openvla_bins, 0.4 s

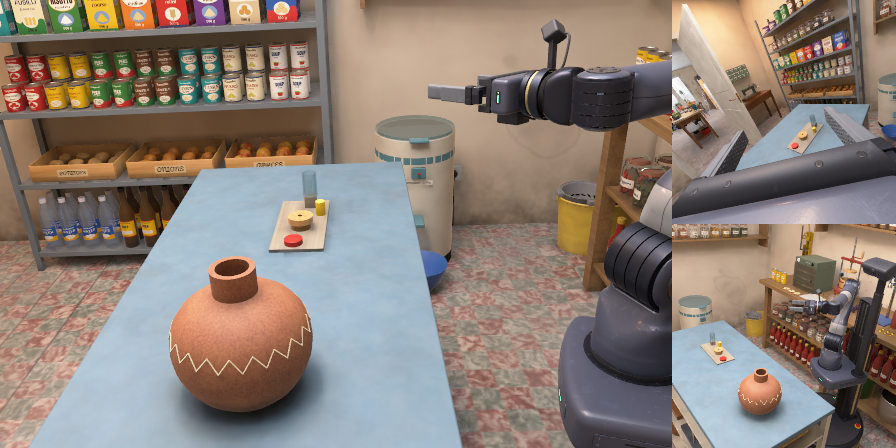R 194 -212 940, -65 -23 72, 75 -26 60, 110. Base. Camera 1426, -5 -90 -44

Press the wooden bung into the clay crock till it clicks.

128 128 128 128 128 128 255 133 117 132
